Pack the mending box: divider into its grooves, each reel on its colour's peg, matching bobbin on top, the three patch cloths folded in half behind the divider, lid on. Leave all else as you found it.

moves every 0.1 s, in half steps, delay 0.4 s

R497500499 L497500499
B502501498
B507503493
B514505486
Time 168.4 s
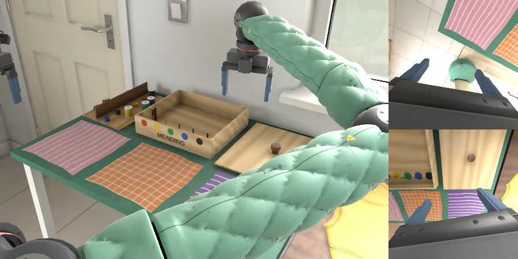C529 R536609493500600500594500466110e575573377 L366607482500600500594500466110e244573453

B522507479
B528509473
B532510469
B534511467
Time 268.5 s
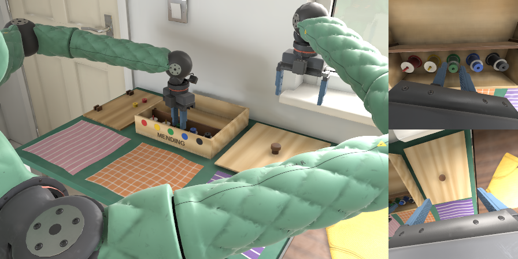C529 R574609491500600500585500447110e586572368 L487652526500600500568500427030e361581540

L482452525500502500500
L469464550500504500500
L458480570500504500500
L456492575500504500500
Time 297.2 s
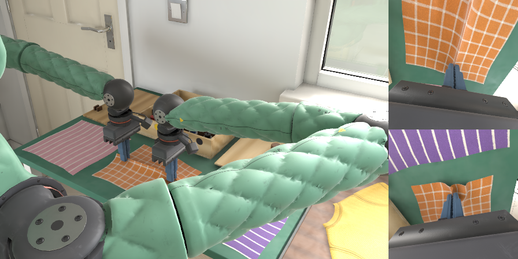C529 R484660464500600500447500415002e581582390 L447660489500600500446500416002e331588539

R498454501 L498454501
R498454501 L497456499
R497454499 L497456499
R497454499 L496454500e512470497
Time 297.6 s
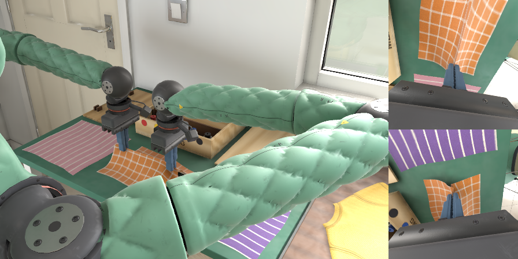C529 R484650464500600500447500415002e581576389 L447650489500600500446500416002e330583538

R497456499 L496454500
R497454499e501478482 L498454501
R497454499 L498456501
R498454501 L497456499
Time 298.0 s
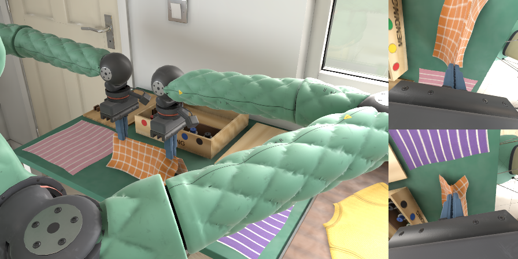C529 R484640464500600500447500415002e580572387 L447641489500600500446500416002e329579537

R497454499 L497454499
R497456499 L497454499
R497454499 L498456501
R498460501 L496460500
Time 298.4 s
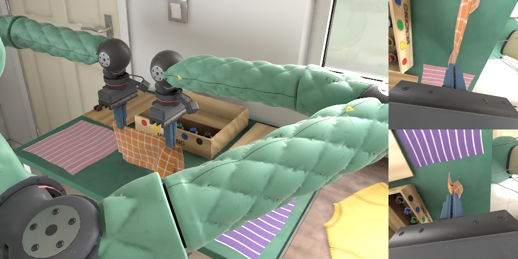C529 R484631464500600500447500415002e579566386 L447631489500600500446500416002e329573536

R498466501e500486485 L496466500e516476498
R497476499e501490487 L497476499
R497484497 L498486501
R497494499 L498494501
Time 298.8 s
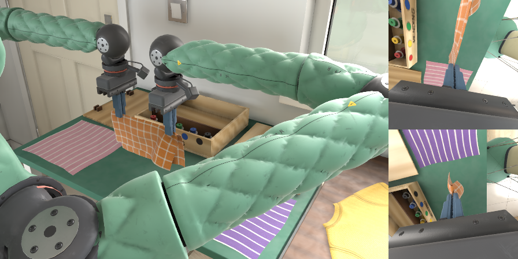C529 R484621464500600500447500415002e579562384 L447622489500600500446500416002e328569535

hold
hold
hold
hold
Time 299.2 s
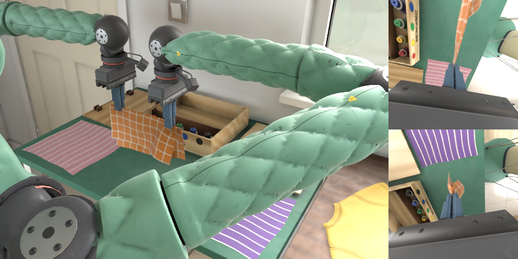C529 R484617464500600500447500415002e578559384 L447617489500600500446500416002e328566534

hold
hold
hold
hold
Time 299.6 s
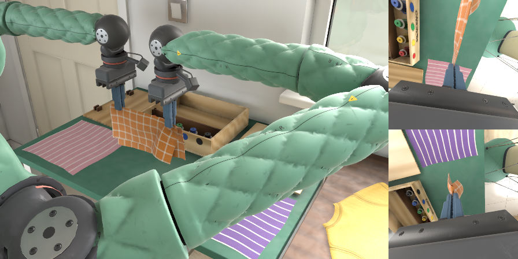C529 R484617464500600500447500415002e578559384 L447617489500600500446500416002e328566534

hold
hold
hold
hold
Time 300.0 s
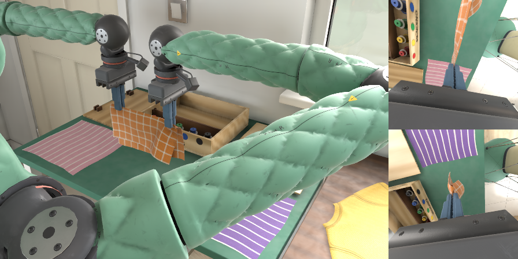C529 R484617464500600500447500415002e578559384 L447617489500600500446500416002e328566534

hold
hold
hold
R499498503 L499498503
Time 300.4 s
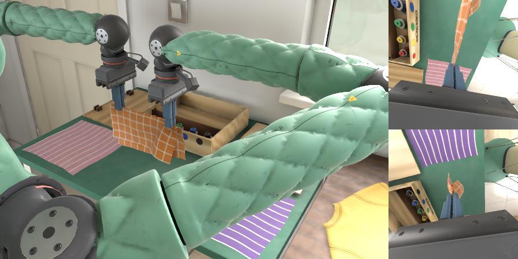C529 R484617464500600500447500415002e578559384 L447617489500600500446500416002e328566534

R500496506501500497500 L500496506502500499500
R504494514 L503494512
R506490519 L506492519
R510486528502500499500 L510488528502500499500
R512486534504500498500 L512486534504500498500
R517482541504500498500 L517482541
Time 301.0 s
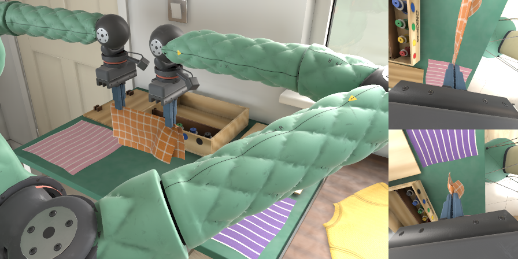C529 R485617465500600500447500415002e578559384 L447617490500600500446500416002e328566534

R519480546503500497500 L519480546503500497500
R522480552505500496500e498498505 L522480552505500496500e524492501
R522482553e498498505 L522482553e527490502
R524484553506500498500 L524484553506500498500e532492504
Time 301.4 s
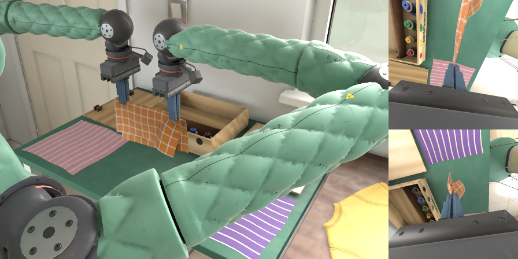C529 R487614470501600501447502415002e577558385 L450614495501600502446502416002e329566534

R524488553506500498500 L524490553506500498500e535498505
R528490556505500496500 L526492556505500496500e530500505
R528494556505502496500 L526494556505500496500
R525496555505500496500 L525496555
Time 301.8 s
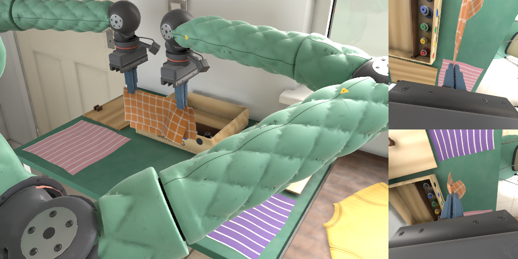C529 R492610481502600504447504415002e575557389 L455610506502600504447504416002e330565534

R524498553506500498500 L524500553506500498500
R525500555506500498500 L525500555506500498500
R528500556505500496500 L526500556505498496500e536500504
R528498556505500496500e494508518 L526500556505500496500
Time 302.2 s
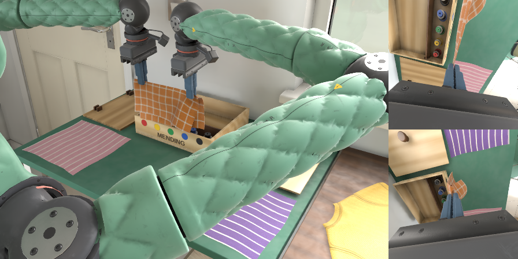C529 R499608493504600507446508416002e574557392 L461608517504600507447508416002e333565535

R525498555505500496500e494508518 L525498555505500496500
R525498555506500498500e494508518 L527498554506500498500
R527500554506500498500 L527502554506500498500
R528500556505500496500 L528502556506500498500
